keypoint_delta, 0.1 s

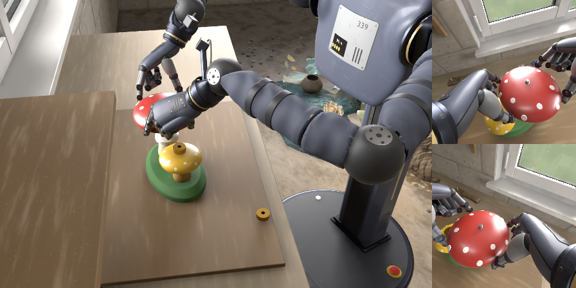R -144 620 926, 11 91 -41, -97 0 -25, 62, tips 11 -7 124, 12 96 125, 6 45 63, -10 43 56, -22 42 51. L -114 621 811, -11 91 41, 97 0 25, 59, tips 11 2 124, 11 -98 125, 7 -45 63, -10 -43 56, -22 -41 51. Base. Camera 793, -1 64 77, 100 1 0

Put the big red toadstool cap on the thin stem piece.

R499499506505501500496500498t501497499i501503500m500500500r500500500l500500500 L502498494504500502495500500t502504500i501497499m500500500r500500499l500500500
